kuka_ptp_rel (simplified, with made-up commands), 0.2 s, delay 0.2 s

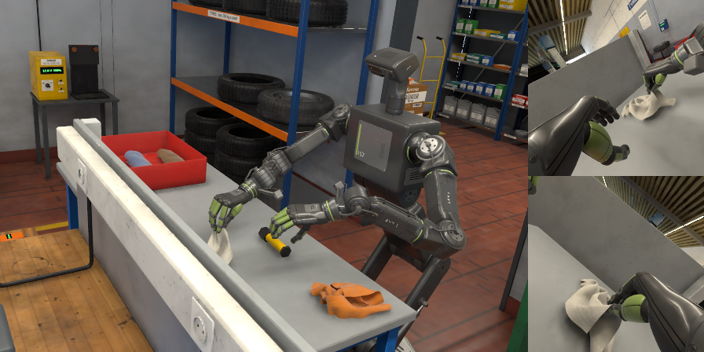R joints 55 13 -57 77 3 -51 51, 685 -7 946, 49 10 -87, 85 18 50, 0, tips 16 43 125, 22 52 126, 2 48 126, -13 46 122, -28 49 109. L joints 41 45 -29 99 64 -51 5, 590 198 1004, 30 -34 -89, -82 38 -42, 50, tips 15 -14 125, 21 -79 125, 4 -80 125, -12 -80 121, -28 -82 110. Torso joints 430. Base. Camera 1379 1242 1670, -52 -78 -36, -84 53 8

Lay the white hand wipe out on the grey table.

R: PTP_REL {A1 0.30, A2 1.93, A3 1.36, A4 5.47, A5 -0.21, A6 -2.55, A7 -0.34}
L: PTP_REL {A1 -0.04, A2 0.12, A3 0.06, A4 1.00, A5 -0.55, A6 -0.41, A7 1.04}
L: GRIP(49.6)
